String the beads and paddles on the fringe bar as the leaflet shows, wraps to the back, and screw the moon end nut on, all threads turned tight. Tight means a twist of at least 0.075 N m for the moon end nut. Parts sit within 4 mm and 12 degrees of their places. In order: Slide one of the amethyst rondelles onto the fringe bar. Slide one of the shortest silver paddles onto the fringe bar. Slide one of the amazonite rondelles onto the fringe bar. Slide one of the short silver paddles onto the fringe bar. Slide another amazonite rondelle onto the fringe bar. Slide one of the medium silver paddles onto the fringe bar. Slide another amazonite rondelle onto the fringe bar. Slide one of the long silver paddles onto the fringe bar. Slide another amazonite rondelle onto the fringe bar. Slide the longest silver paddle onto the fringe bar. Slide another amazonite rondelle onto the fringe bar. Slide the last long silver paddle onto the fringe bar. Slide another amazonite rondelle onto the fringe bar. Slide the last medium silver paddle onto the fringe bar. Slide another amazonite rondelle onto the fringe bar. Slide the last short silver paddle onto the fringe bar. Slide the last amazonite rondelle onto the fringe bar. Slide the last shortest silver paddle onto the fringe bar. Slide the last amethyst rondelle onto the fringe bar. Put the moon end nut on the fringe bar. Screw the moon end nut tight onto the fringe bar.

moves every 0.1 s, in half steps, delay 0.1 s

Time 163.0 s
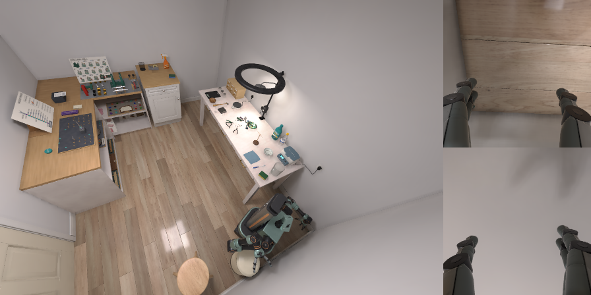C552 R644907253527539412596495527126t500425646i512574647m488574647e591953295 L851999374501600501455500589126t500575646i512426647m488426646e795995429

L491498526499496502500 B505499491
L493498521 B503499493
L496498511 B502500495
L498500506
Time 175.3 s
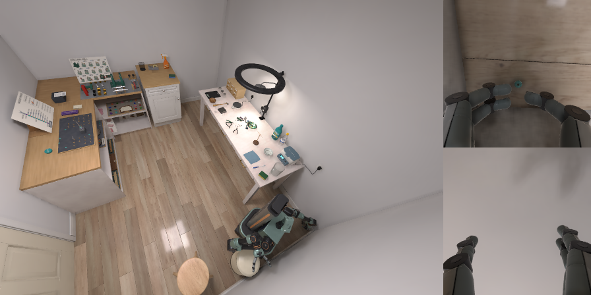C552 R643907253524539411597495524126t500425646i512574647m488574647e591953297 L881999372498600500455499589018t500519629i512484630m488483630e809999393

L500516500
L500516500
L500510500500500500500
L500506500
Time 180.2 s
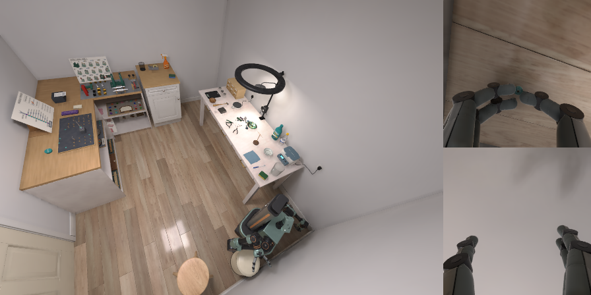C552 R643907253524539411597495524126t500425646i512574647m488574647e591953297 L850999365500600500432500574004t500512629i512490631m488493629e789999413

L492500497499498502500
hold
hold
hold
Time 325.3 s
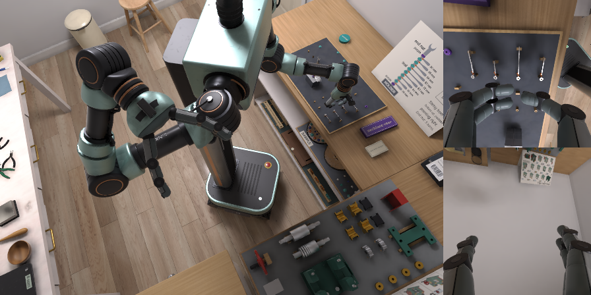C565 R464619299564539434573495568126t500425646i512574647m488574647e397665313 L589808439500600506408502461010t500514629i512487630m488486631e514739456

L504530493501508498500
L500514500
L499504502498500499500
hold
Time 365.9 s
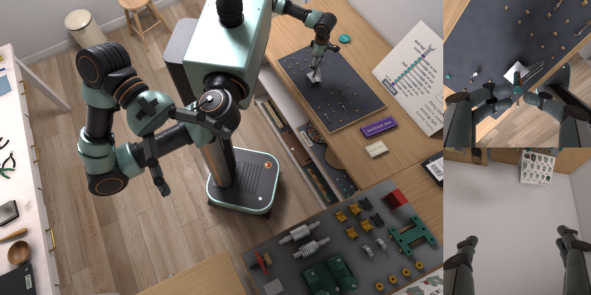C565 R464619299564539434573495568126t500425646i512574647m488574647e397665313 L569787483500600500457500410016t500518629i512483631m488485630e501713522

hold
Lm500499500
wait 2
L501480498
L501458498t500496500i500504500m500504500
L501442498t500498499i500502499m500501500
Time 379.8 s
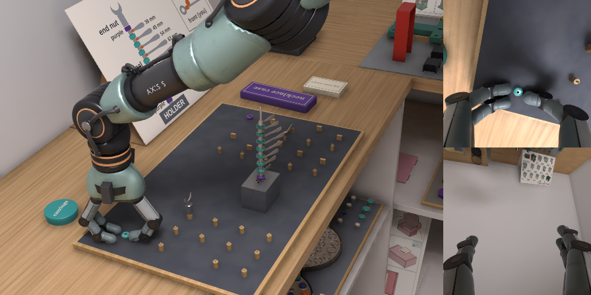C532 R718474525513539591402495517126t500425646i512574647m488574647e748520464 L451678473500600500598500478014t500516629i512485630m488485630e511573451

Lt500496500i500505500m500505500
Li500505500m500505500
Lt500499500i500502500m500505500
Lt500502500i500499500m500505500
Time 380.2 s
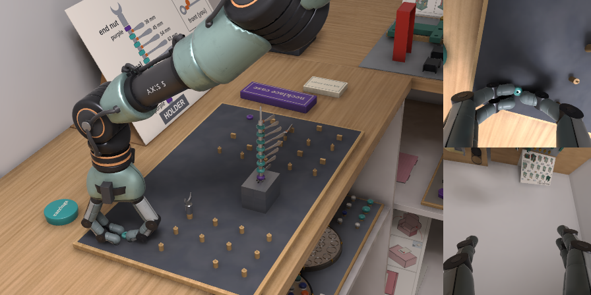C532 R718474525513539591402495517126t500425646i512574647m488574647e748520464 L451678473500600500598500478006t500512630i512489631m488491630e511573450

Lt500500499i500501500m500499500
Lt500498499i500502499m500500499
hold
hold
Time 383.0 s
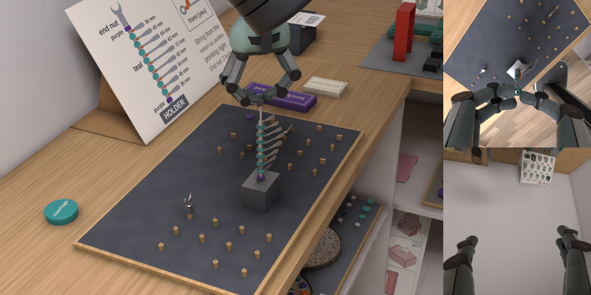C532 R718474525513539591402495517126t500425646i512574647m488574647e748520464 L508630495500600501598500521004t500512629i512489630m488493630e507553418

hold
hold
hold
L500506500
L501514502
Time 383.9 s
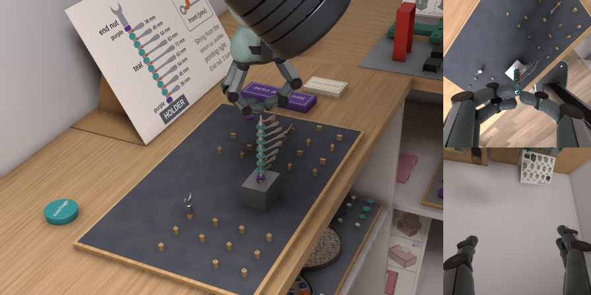C532 R718474525513539591402495517126t500425646i512574647m488574647e748520464 L508634495500600500598500521004t500512629i512489630m488493630e512560418

L500520500
hold
hold
hold
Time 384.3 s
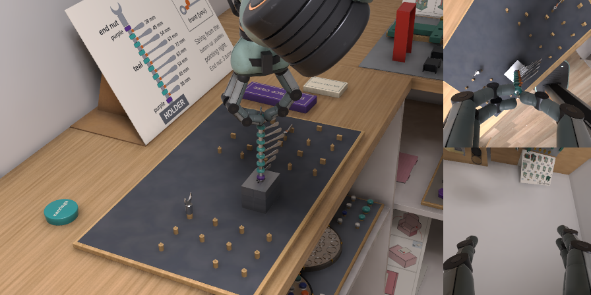C532 R718474525513539591402495517126t500425646i512574647m488574647e748520464 L508638495500600500598500521004t500512629i512489630m488493630e516564418

hold
L500500500
Lt500499500i500501500
Lt500501500i500499500m500499500
Lt500503500i500498500m500497500
Lt500504500i500496500m500496500
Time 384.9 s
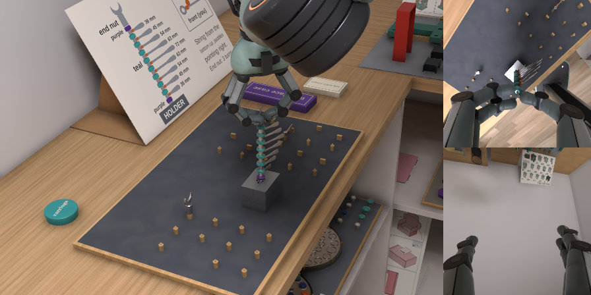C532 R718474525513539591402495517126t500425646i512574647m488574647e748520464 L508638495500600500598500521006t500513629i512488631m488492630e516564418

Lt500505500i500495500m500494500
Lm500493501
hold
hold
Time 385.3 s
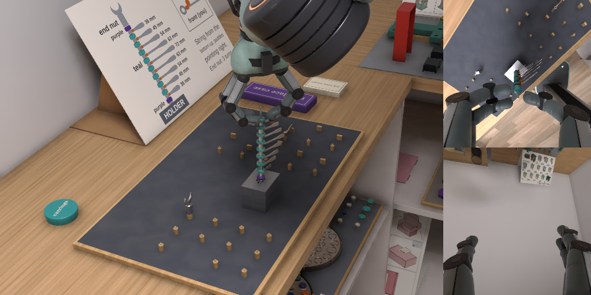C532 R718474525513539591402495517126t500425646i512574647m488574647e748520464 L508638495500600500598500521016t500518629i512483631m488486630e516564418

hold
hold
Lm500499500
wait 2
L501478502
L500458503t500496500i500504500m500504500
L502450506500502500500t500498499i500502499m500501499
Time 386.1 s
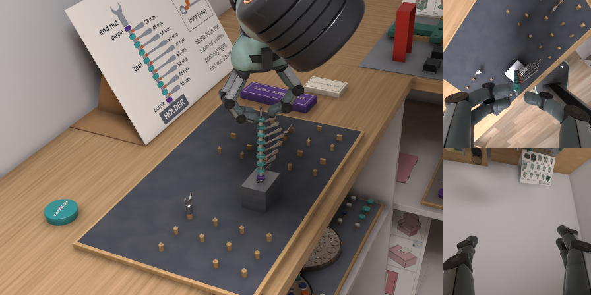C532 R718474525513539591402495517126t500425646i512574647m488574647e748520464 L508635495500600500598500521018t500518629i512483631m488483630e515563418

L504460512500504500500t500497500i500503500m500503500
L508478531498510501500t500499500m500501500
L513496550498518501500t500499500i500501500m500501500
L518508563498522501500t500501500
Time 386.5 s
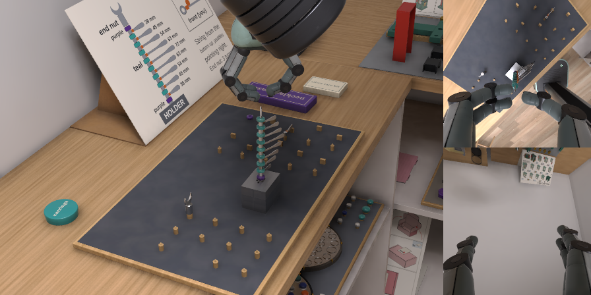C532 R718474525513539591402495517126t500425646i512574647m488574647e748520464 L509629498499600500598501518013t500515629i512486631m488486630e511560420

L520524569498526501500t500499499i500502499m500501499
L522538575498530501500t500501500i500501500m500500501
L521550578497534502500t500499500i500501500m500501500
L522564583497538502500t500499500
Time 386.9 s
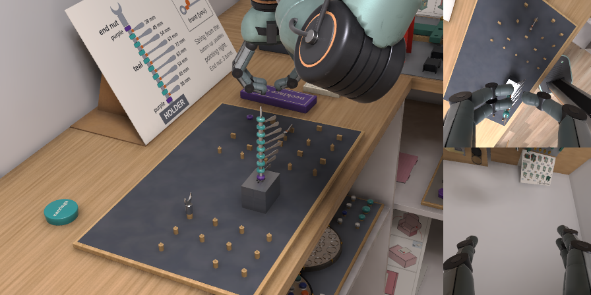C532 R718474525513539591402495517126t500425646i512574647m488574647e748520464 L514635514499600499600501496012t500515629i512487630m488486630e530584435

L522570580498538504500t500498500i500501500
L524574581500538503500t500499500i500500501m500501500
L522578580500538503500
L520578579500538503500t500500501i500499500
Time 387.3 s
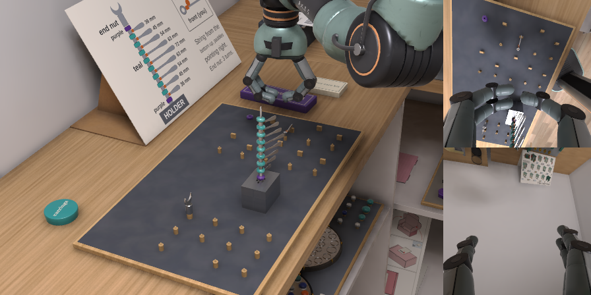C532 R718474526513539591402495517126t500425646i512574647m488574647e748520464 L519650531498600497595501469010t500514629i512487631m488487630e548593457

L517578572501536504500
L516578564501534504500
L512568545501526504500
L506550525501516502500
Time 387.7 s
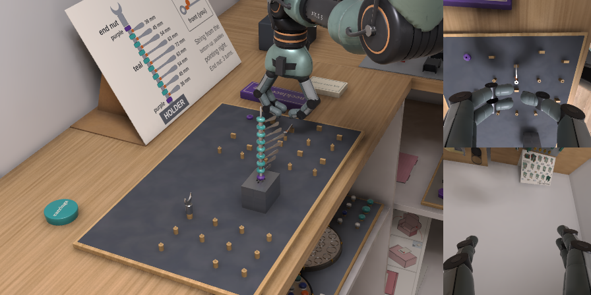C532 R718474526513539591402495517126t500425646i512574647m488574647e748520464 L523667546495600497584503446010t500514630i512487631m488487630e555592474

L500528507503508500500
L497514500
hold
L499500498500500500500
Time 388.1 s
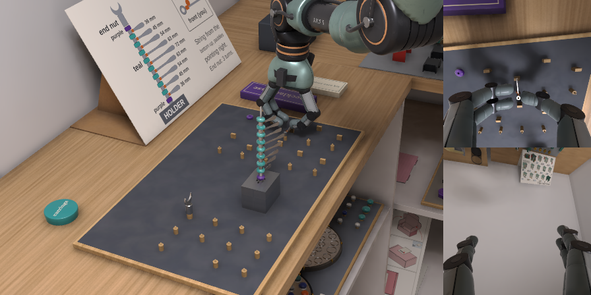C532 R718474526513539591402495517126t500425646i512574647m488574647e748520464 L523672548494600498581503442010t500514630i512487631m488487630e556591479

L499500498
hold
hold
hold
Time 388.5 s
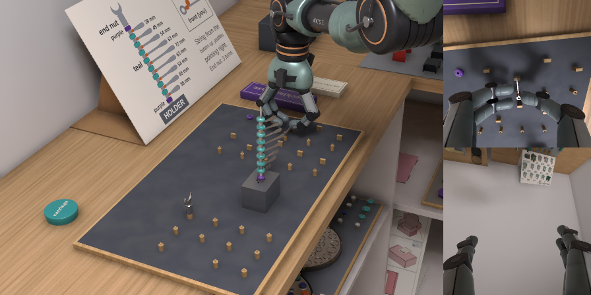C532 R718474526513539591402495517126t500425646i512574647m488574647e748520464 L523672548494600498581503441010t500514630i512487631m488487630e555590479

hold
hold
hold
L498500497
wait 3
L499508498
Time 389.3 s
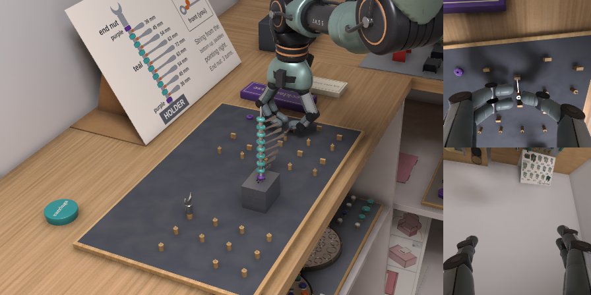C532 R718474526513539591402495517126t500425646i512574647m488574647e748520464 L523672548494600498581503442010t500514630i512487631m488487630e555590479

L499516498
L499518498
L498514501
L500508500
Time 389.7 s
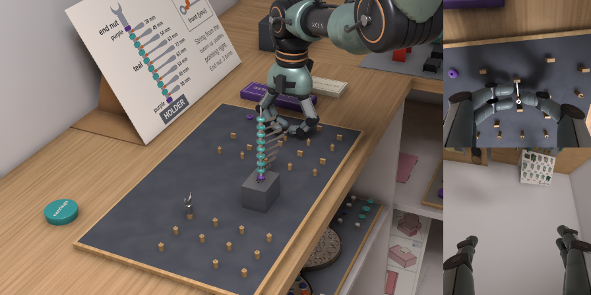C532 R718474526513539591402495517126t500425646i512574647m488574647e748520464 L523675548494600498581503442010t500514630i512487631m488487630e555590480

hold
hold
Lt500496500i500504500m500504500
L499500498t500495500i500505500
Lt500495500i500505500m500505500
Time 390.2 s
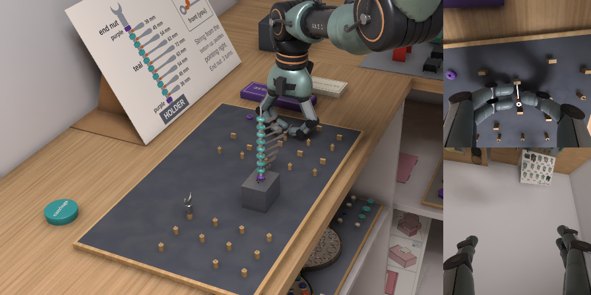C532 R718474526513539591402495517126t500425646i512574647m488574647e748520464 L523676548494600498581503442010t500514630i512487631m488487630e555590481

Lt500496500i500505500m500505500
Lt500501500i500500499m500505500
Lt500500499i500501499m500500499
Lt500497497i500503498m500500498
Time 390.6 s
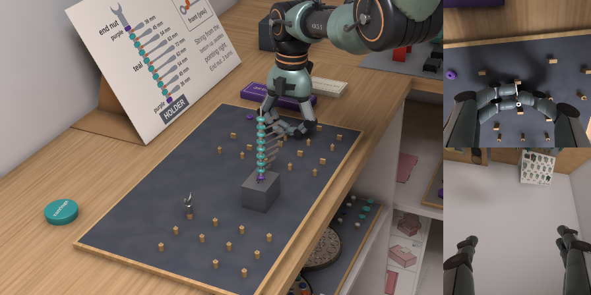C532 R718474526513539591402495517126t500425646i512574647m488574647e748520464 L523676548494600498581503442000t500509630i512491631m488493631e555590481

Lt500497498i500502499m500499499
hold
Lm500501500
L499496498
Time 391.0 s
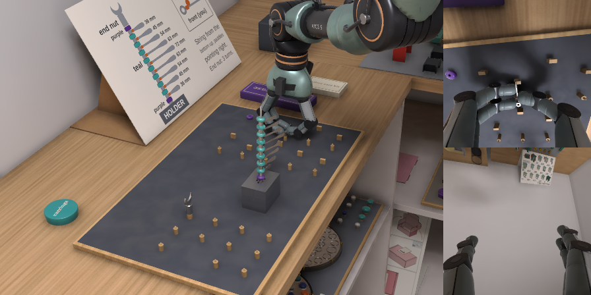C532 R718474526513539591402495517126t500425646i512574647m488574647e748520464 L523676548494600498581503442000t500509629i512491630m488492630e555590481

L499482498
L498464494
L494442477
L488424459501502502500
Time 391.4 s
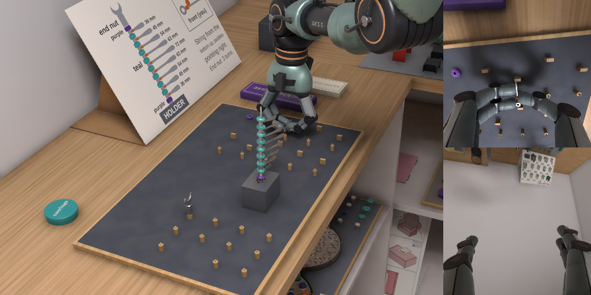C532 R718474526513539591402495517126t500425646i512574647m488574647e748520464 L523674548494600498581503442000t500509629i512491630m488492630e555591479

L486416442m500502499
L484420433i500502499
L481422428500502500500t500498499
L479426429m500502499
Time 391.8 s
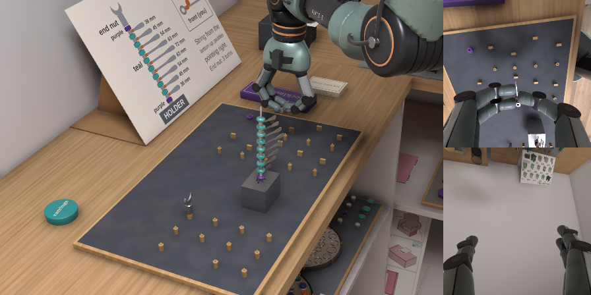C532 R718474526513539591402495517126t500425646i512574647m488574647e748520464 L520659539493600499581505441000t500509629i512491630m488492630e554593464

L478426427500502500500
L478430425500502500500
L478432420500502503500
L476440419
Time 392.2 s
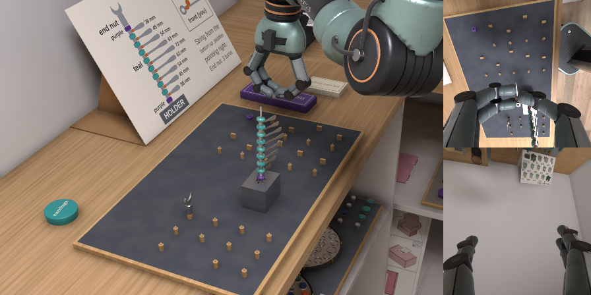C532 R718474526513539591402495517126t500425646i512574647m488574647e748520464 L516641522492600500579506440000t500509629i512492630m488492630e545592447

L475452417500502500500
L479468422
L484486440
L491498463
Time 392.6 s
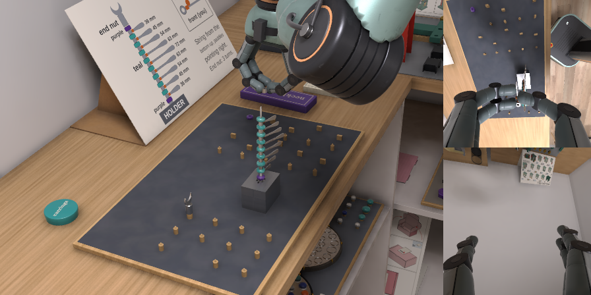C532 R718474525513539591402495517126t500425646i512574647m488574647e748520464 L511631507491600500579507439000t500509629i512492630m488492630e525577426

L494502482i500501500
L498502494500502500500t500499500
L500502500
hold
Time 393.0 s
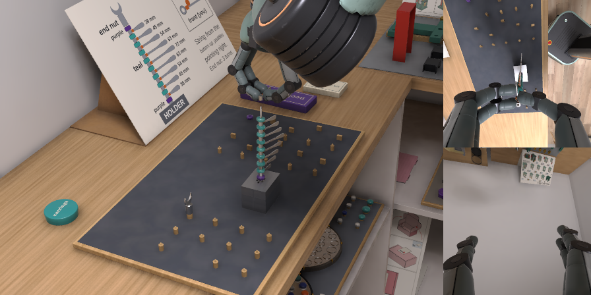C532 R718474525513539591402495517126t500425646i512574647m488574647e748520464 L509631499491600500578507438000t500509629i512491630m488492630e518569420

hold
L497502500
L499508498
L500514500
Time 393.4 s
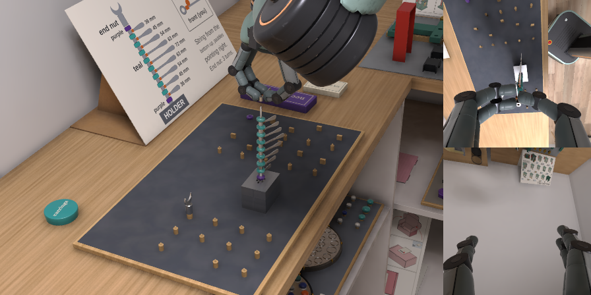C532 R718474525513539591402495517126t500425646i512574647m488574647e748520464 L509631499491600500578507438000t500509630i512491631m488492630e519569420

L502518499
L501518502498502501500
L500518500493504505500
L500516500490508510500
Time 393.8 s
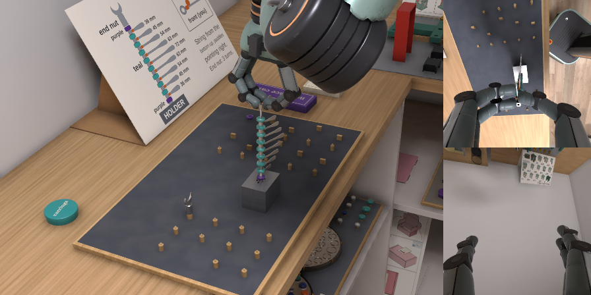C532 R718474525513539591402495517126t500425646i512574647m488574647e748520464 L509635499491600500578507438000t500509630i512491631m488492630e522572421

L500512500490508510500
L503508500490506507500
L501504502495504503500
L500502500
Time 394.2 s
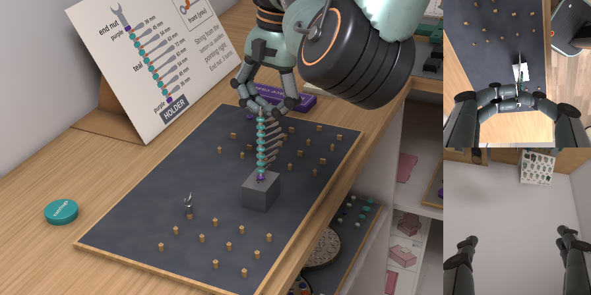C532 R718474525513539591402495517126t500425646i512574647m488574647e748520464 L509638499485599494574507433000t500509630i512491631m488492630e531580425

hold
L499500498498500501500
L500500500
hold
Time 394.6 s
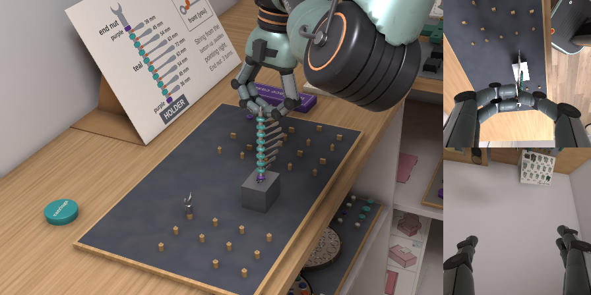C532 R718474525513539591402495517126t500425646i512574647m488574647e748520464 L509638499485599493574507433000t500509630i512491631m488492630e532580425

hold
hold
hold
hold
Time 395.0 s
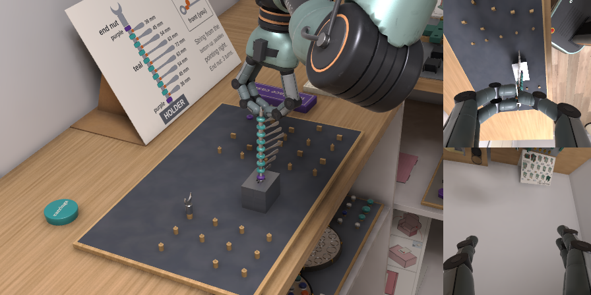C532 R718474525513539591402495517126t500425646i512574647m488574647e748520464 L509638499484598493573507433000t500509630i512491631m488492630e532581425

L500500503
hold
hold
hold
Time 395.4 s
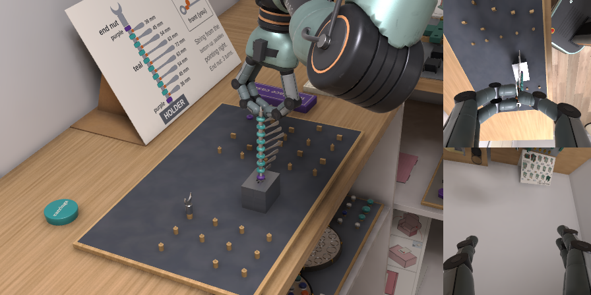C532 R718474525513539591402495517126t500425646i512574647m488574647e748520464 L509638499484599493574507433000t500509630i512491631m488492630e533581426

hold
Lt500499500i500501500m500501500
Lt500501500i500499500m500499500
Lt500502500i500498500m500498500
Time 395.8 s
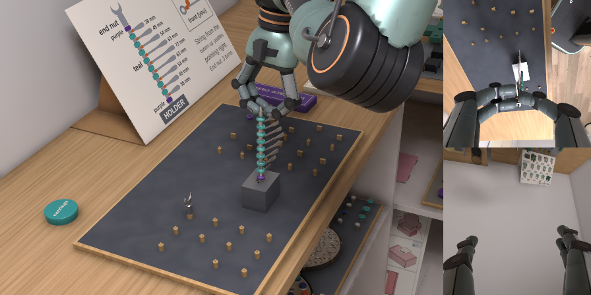C532 R718474525513539591402495517126t500425646i512574647m488574647e748520464 L509638499484598493574507433000t500509630i512491631m488492630e533581426

Lt500504500i500496500m500496500
Lt500505500i500495500m500495500
Lm500495500
hold
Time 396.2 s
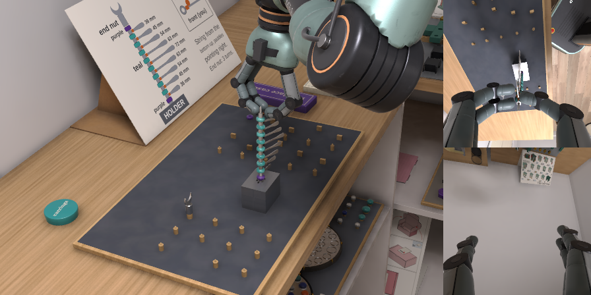C532 R718474525513539591402495517126t500425646i512574647m488574647e748520464 L509638499484598493574507433008t500513630i512488631m488489630e533581426

hold
hold
hold
hold
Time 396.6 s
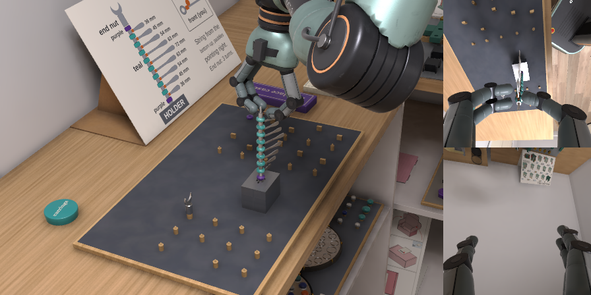C532 R718474525513539591402495517126t500425646i512574647m488574647e748520464 L509638499484598493574507433012t500515630i512486631m488486630e533581426

L500480500504500495500
L500462500505500489500t500503500i500497500m500497501
L498456501505500487500
L498462511506496488500
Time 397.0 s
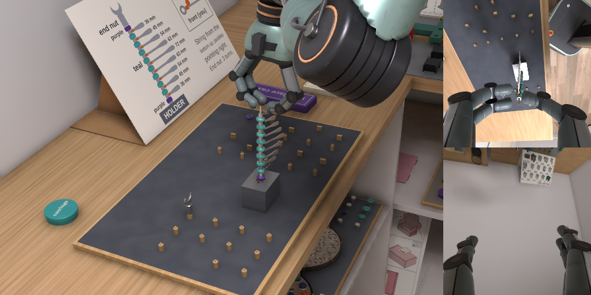C532 R719474526513539591402495517126t500425646i512574647m488574647e748520464 L509634499487599495574506433013t500516630i512485631m488485630e527577424

L497476537504488492500m500499500
L494490568504478495500
L494508592502470496500
L496520601500466497500
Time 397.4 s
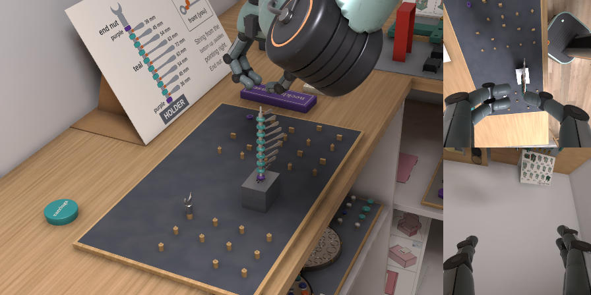C532 R718474525513539591402495517126t500425646i512574647m488574647e748520464 L509629506494600497579503439018t500518630i512483631m488483631e524578430

L496532601500466497500
L494540595502466499500
L493546591503466500500
L493550591503466500500
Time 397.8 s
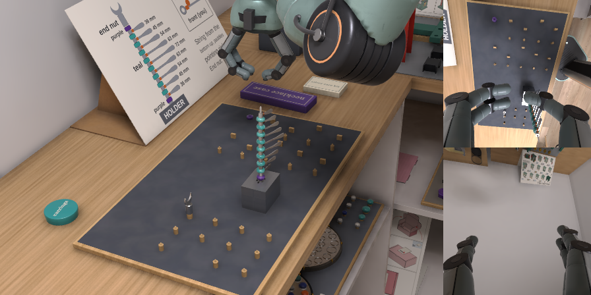C532 R718474526513539591402495517126t500425646i512574647m488574647e748520464 L508634525497600497591501458018t500518630i512483631m488483631e536589455

L492552592503466500500
L493552591503466500500
L493554586503466500500
L491556585504468499500
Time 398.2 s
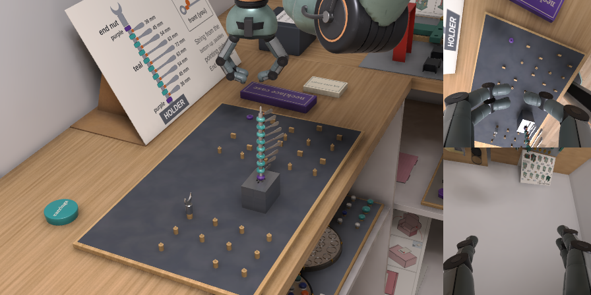C532 R718474526513539591402495517126t500425646i512574647m488574647e748520464 L507646547499600497599500484018t500518630i512483631m488483631e541588477

L492556572506470501500
L493554559504474502500
L495550541504478502500
L496538522503486500500
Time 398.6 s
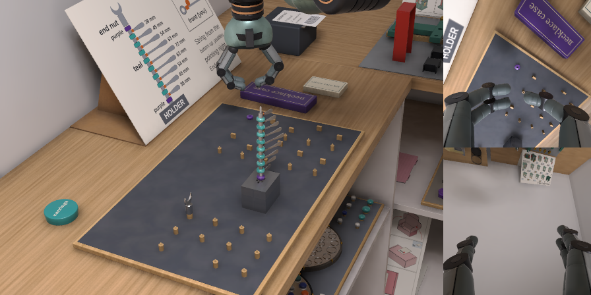C532 R718474526513539591402495517126t500425646i512574647m488574647e748520464 L506658563500600499600500506018t500518630i512483631m488483631e541580495

L499526508503492500500
hold
hold
hold
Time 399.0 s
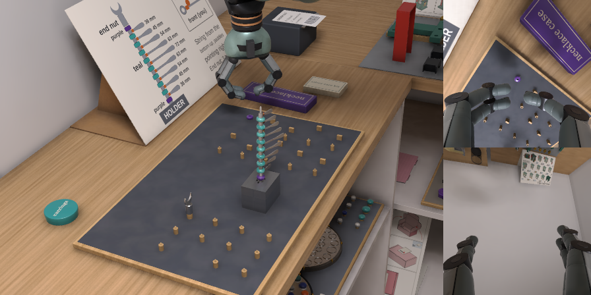C532 R718474526513539591402495517126t500425646i512574647m488574647e748520464 L506664566500600500599500513018t500518630i512483631m488483631e539575501

hold
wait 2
L498500497
hold
hold
